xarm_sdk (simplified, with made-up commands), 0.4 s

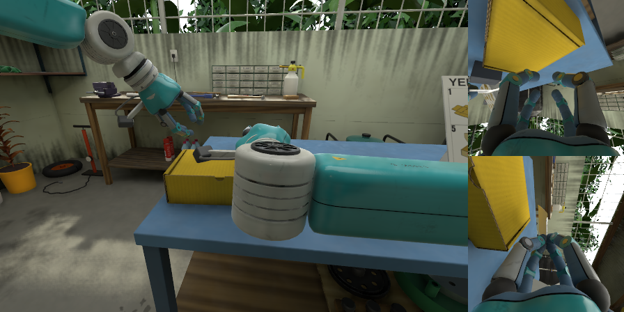R 542 -52 152, 99 -9 -13, 3 -71 70, 0, tips 0 -6 124, 7 0 124, 0 7 123, -7 0 123. L 646 102 160, 40 -51 -76, 26 86 -44, 32, tips 0 23 123, 22 0 123, 0 -23 123, -22 0 123. Base. Head 0 22. Camera 170 1 275, 93 0 -38, 0 -100 0
right.set_servo_cartesian([541.5, -51.6, 152.1, 100.7, -44.4, 77.1])
right.set_gripper_position(0)
right.move_thumb(0.0, -5.7, 124.1)
right.move_index(7.3, 0.0, 123.6)
right.move_middle(0.0, 7.2, 122.9)
right.move_ring(-7.1, 0.0, 123.3)
left.set_servo_cartesian([645.5, 101.9, 160.2, -149.9, 28.6, 178.4])
left.set_gripper_position(217)
left.move_thumb(0.0, 22.7, 123.0)
left.move_index(22.5, 0.0, 123.3)
left.move_middle(0.0, -22.9, 123.2)
left.move_ring(-22.4, 0.0, 123.3)
base.move(0.0, 0.0, 0.0)
head.move(0.0, 22.1)

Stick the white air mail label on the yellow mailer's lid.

right.set_servo_cartesian([578.9, 6.3, 151.0, 100.9, -44.4, 78.8])
right.move_thumb(0.0, 7.3, 116.1)
right.move_index(-8.3, 0.0, 115.0)
right.move_middle(0.0, -6.3, 115.4)
right.move_ring(8.0, 0.0, 113.7)
left.set_servo_cartesian([666.5, 85.7, 162.8, -147.8, 27.2, 177.7])
left.set_gripper_position(219)
left.move_thumb(0.0, 23.4, 122.8)
left.move_index(22.8, 0.0, 123.4)
left.move_middle(0.0, -23.2, 123.3)
left.move_ring(-22.8, 0.0, 123.5)
base.move(-0.1, 0.0, 0.0)
